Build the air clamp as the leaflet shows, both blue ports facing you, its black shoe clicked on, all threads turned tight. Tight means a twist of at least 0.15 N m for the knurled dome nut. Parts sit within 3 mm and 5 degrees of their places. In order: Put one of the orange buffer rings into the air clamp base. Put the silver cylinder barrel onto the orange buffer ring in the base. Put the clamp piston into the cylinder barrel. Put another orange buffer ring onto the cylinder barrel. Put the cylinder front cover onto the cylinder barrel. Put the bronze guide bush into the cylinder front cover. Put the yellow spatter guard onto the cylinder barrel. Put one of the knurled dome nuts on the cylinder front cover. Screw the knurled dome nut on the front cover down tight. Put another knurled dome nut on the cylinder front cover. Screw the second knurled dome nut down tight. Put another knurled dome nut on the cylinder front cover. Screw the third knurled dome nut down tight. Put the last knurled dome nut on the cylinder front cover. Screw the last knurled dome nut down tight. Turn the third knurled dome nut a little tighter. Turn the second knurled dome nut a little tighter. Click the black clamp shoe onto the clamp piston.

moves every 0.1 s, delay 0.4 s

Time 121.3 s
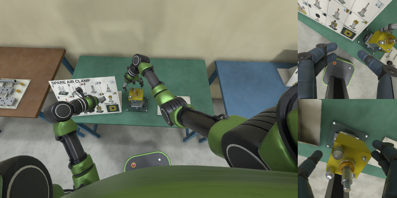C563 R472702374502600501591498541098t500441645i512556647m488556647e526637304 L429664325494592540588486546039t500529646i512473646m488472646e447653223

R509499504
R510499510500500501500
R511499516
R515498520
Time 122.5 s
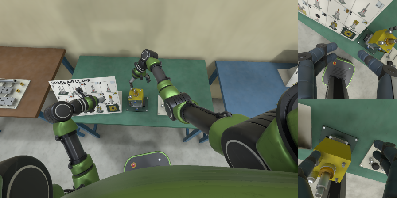C563 R483701382500600501592500540101t500439645i512558647m488558647e530635308 L429664324494592540588485546039t500529646i512473646m488472646e448653222

R478500502t500491499
R481500514t500487498
R486500522t500481497
R493500526t500477497
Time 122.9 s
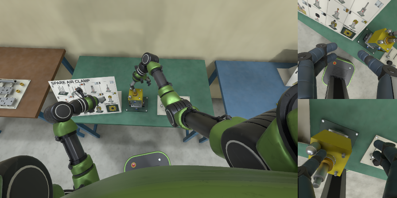C563 R482701376500600500591500541090t500450647i512558647m488558647e531640303 L429664325494592540588486546039t500529646i512473646m488472646e446653223

R500500526502503500500t500473496
R506500514t500470495
R513501496t500473494
R513498480t500482494
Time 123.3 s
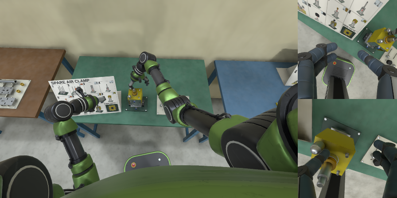C563 R479702379500600498590501544084t500457647i512558647m488558647e527637308 L428664326494591540588486546039t500529646i512473646m488472646e445653225

R508497471t500491496
R498498468t500495498
R489499469t500496498
R484499475t500495499
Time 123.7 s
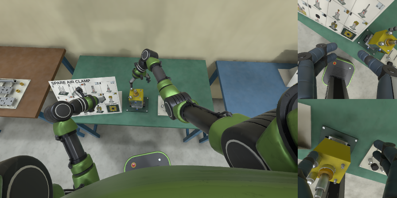C563 R484702381500600500591500541109t500432644i512558647m488558647e531635307 L429665324494592539588486546039t500529646i512473646m488472646e448653221

R482501482t500493498
R486501491
R491502498
R503501506
